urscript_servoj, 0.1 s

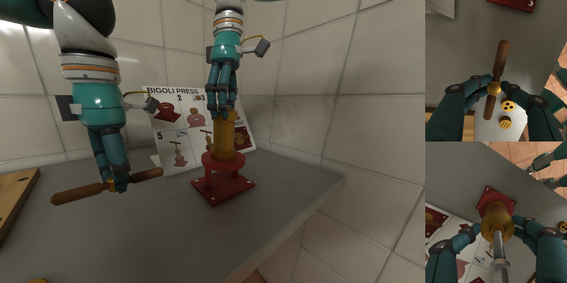R joints 113 39 -71 80 98 -96 -90, 530 -29 200, -2 1 -100, -91 41 2, 51, tips 0 -33 145, 12 34 146, -12 35 146. L joints 101 67 -80 125 -90 80 -57, 402 156 99, 1 0 -100, -72 -69 0, 14, tips 0 15 145, 12 -14 147, -12 -18 146. Torso joints 429. Base. Head 0 17. Camera 196 0 228, 96 0 -30, 0 -100 0
servoj([1.9641, 0.6856, -1.2391, 1.3939, 1.7020, -1.6721, -1.5747]) # right
rq_move(152) # right
set_thumb([0.000, -0.033, 0.145]) # right
set_index([0.012, 0.034, 0.146]) # right
set_middle([-0.012, 0.035, 0.146]) # right
servoj([1.7656, 1.1742, -1.3974, 2.1742, -1.5670, 1.3958, -0.9887]) # left
rq_move(226) # left
set_thumb([0.000, 0.015, 0.145]) # left
set_index([0.012, -0.014, 0.147]) # left
set_middle([-0.012, -0.018, 0.146]) # left
set_torso([0.429])
set_base([0.000, 0.000, 0.0000])
set_head([-0.0002, 0.3007])

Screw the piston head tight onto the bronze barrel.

servoj([1.9822, 0.7028, -1.2692, 1.4112, 1.7250, -1.6437, -1.1708]) # right
rq_move(182) # right
set_thumb([0.000, -0.002, 0.133]) # right
set_index([0.012, 0.007, 0.139]) # right
set_middle([-0.012, 0.008, 0.139]) # right
servoj([1.7676, 1.1754, -1.3962, 2.1755, -1.5656, 1.3970, -0.9881]) # left
rq_move(255) # left
set_thumb([0.000, 0.005, 0.141]) # left
set_index([0.012, -0.009, 0.145]) # left
set_middle([-0.012, -0.007, 0.142]) # left
set_base([0.000, 0.000, 0.0001])
set_head([0.0015, 0.3012])
